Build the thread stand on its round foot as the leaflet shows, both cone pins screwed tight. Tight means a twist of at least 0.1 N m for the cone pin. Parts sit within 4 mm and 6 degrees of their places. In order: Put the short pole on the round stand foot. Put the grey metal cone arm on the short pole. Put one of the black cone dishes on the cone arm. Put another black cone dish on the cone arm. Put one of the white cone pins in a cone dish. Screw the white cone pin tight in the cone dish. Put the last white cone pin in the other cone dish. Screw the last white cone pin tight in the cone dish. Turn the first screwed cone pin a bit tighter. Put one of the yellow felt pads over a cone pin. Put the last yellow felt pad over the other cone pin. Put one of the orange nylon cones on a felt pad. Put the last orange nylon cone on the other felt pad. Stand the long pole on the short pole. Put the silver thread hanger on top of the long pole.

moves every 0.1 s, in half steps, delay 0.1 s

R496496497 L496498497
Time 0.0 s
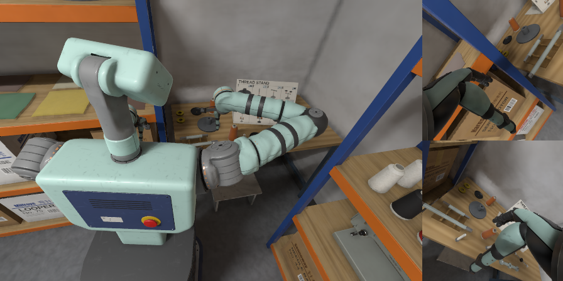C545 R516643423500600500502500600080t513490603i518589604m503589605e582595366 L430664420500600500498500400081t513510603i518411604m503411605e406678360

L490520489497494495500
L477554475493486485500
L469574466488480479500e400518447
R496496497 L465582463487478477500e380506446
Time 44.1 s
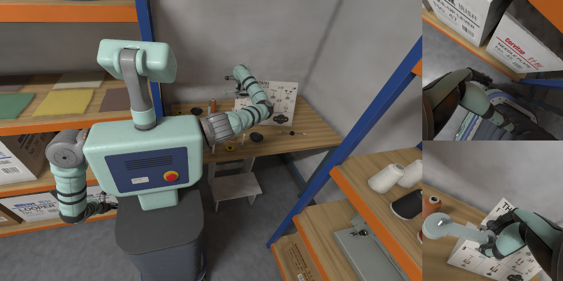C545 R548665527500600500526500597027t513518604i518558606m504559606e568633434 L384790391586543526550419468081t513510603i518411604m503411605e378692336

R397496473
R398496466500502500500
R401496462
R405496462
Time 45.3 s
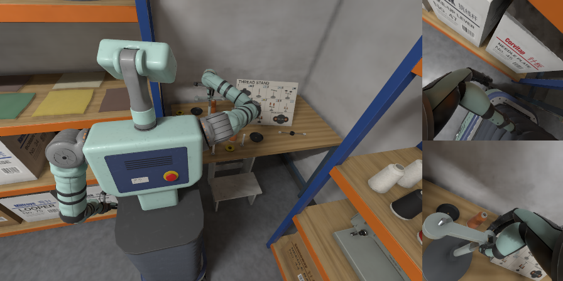C545 R508671515499600500527500596027t513518604i518558606m504559606e557640442 L384790391587543526550419468081t513510603i518411604m503411605e378692336

hold
hold
R501496497
R503496496
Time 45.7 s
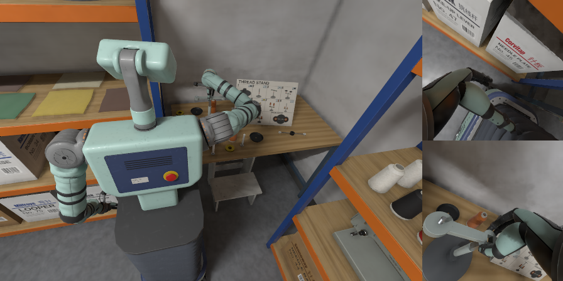C545 R509671515499600500527500596027t514518604i518558606m504558605e557640442 L384790391587543526550419468081t513510603i518411604m503411605e378692336

hold
hold
hold
R496500497500498496500
R496506495500494491500
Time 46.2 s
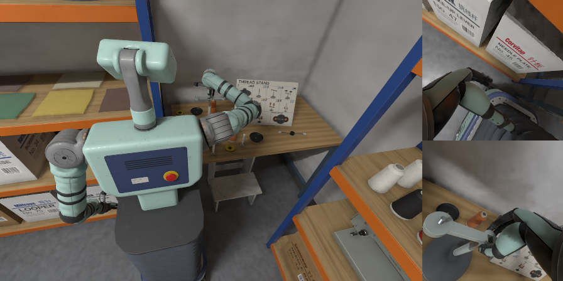C545 R509671515499600500527500596027t514518604i518558606m504558605e557640442 L384790391587543526550419468081t513510603i518411604m503411605e378692336

R496506497
R498506496
R500506496
R501506497
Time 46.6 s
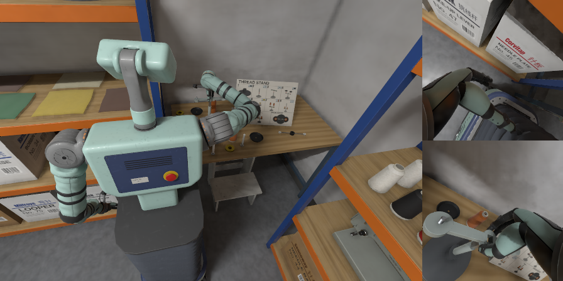C545 R508673515503600500525500597027t514518604i518558606m504558605e557641442 L383790391587543526550419468081t513510603i518411604m503411605e378692336

R499514498
R499522498
R499526498
R499528498
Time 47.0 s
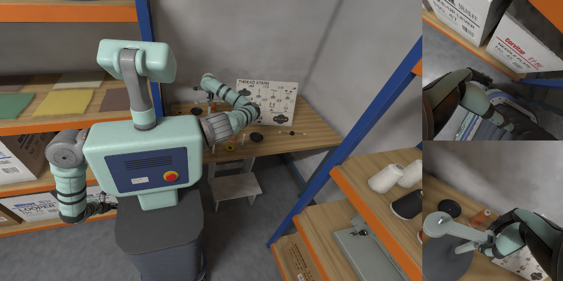C545 R508677515503600500525500597027t514518604i518558606m504558605e556643442 L384790391587543526550419468081t513510603i518411604m503411605e378692336

R501526497
R501524497t500513497
R499514498
hold
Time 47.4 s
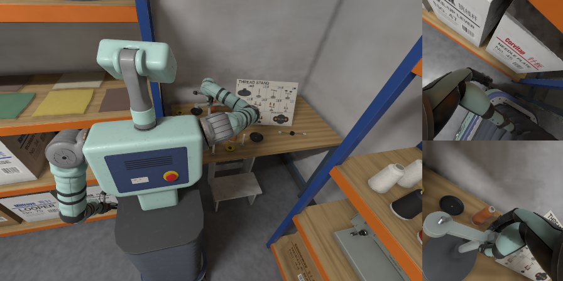C545 R509684515503600500525500597027t514518604i518558606m504558605e556646441 L384790391587543526550419468081t513510603i518411604m503411605e378692336

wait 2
Rt500507499i500495499m500498499
R501498497t501500500i500500501m500499500
Rt500499500i500501500m500501500
R499496498t500499500i500502500m500502500
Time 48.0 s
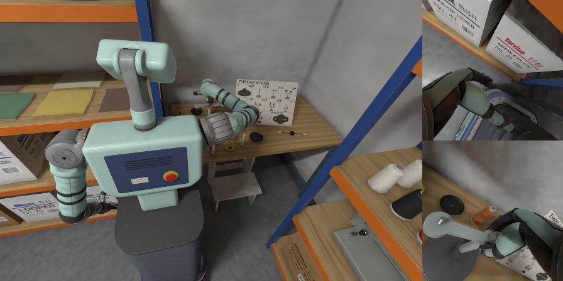C545 R508684515503600500525499597029t514517605i518559606m503559605e556646441 L384790391587543526550419468081t513510603i518411604m503411605e378692336

R499494498t500498500i500502499m500503500
R501490497t500497500i500503500m500503500
R501468497t500492500i500510500m500508500
R505444496500502500500t499498500i500504500m500502500
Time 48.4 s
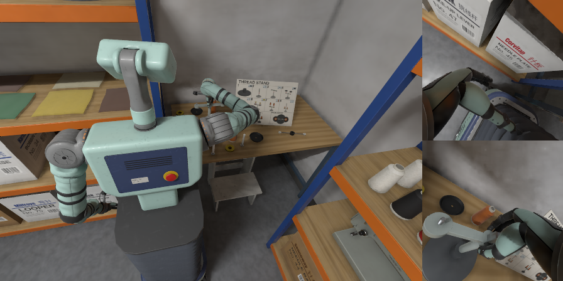C545 R509683515503600500525500597035t514515605i518562606m503562605e556646441 L384790391587543526550419468081t513510603i518411604m503411605e378692336

R529438487500508500500t499495500i500506499m500506500
R560446477500512500500t499491500i499509499m500509500
R584468467500518500500t500486500i499514500m500515500
R598488463500522500500t500483499i500517500m500517500
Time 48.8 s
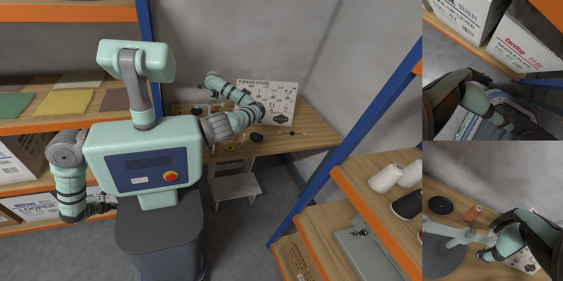C545 R517671511503600500531499595053t513506605i518572605m503572605e561639439 L383790391587543526550419468081t513510603i518411604m503411605e378692336

R602496464500524500500t500486498i500514499m500515500
R602498464500526500500
R601498462500526500500t500496499i500503499
R600500460502524499500
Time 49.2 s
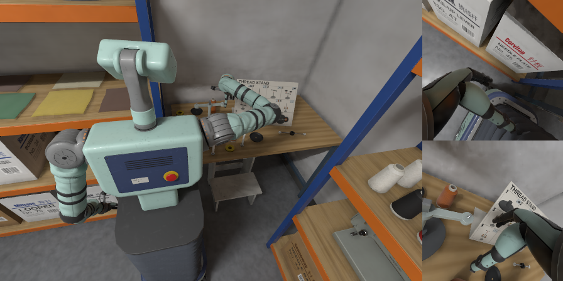C545 R540671503502600500549499587080t513491603i518588604m503589605e574632427 L384790391587543526550419468081t513510603i518411604m503411605e378692336

R595516462501524497500
R592534466499526498500
R585552469500526500500
R575566472502524499500
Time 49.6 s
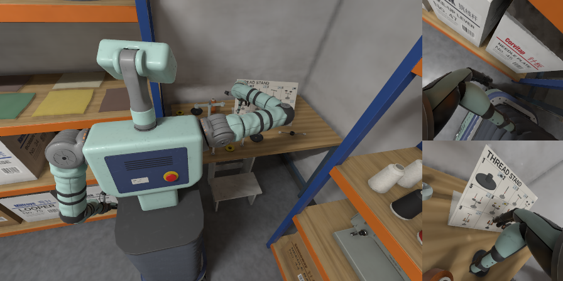C545 R561677495503600501564498577080t513489603i518589604m503589605e582623414 L384790391587543526550419468081t513510603i518411604m503411605e378692336

R568574475502524499500
R562578476502524499500
R557582476502524499500
R553582477502524499500
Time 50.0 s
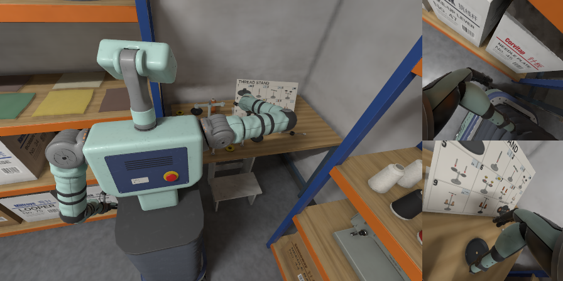C545 R576694490502600501577497564080t513489603i518589604m503589605e584626409 L384790391587543526550419468081t513510603i518411604m503411605e378692336

R548570480502522499500
R539558484502518499500
R529544487500512500500
R519530489500508500500
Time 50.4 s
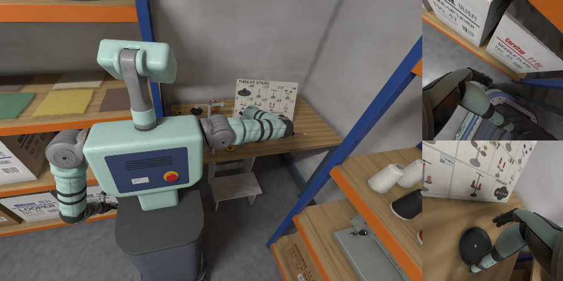C545 R586710486502600501586497551080t513489603i518589604m503589605e584636407 L384790391586543526550419468081t513510603i518411604m503411605e378692336

R510514493501506497500
hold
hold
hold
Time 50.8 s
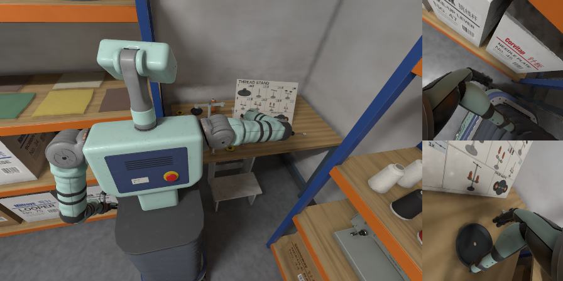C545 R588713485503600501588497548080t513489603i518589604m503589605e583639407 L384790391586543526550419468081t513510603i518411604m503411605e378692336

hold
hold
hold
R497494499
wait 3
Rt500499500i500501500
Rt500494498i500507497m500504498
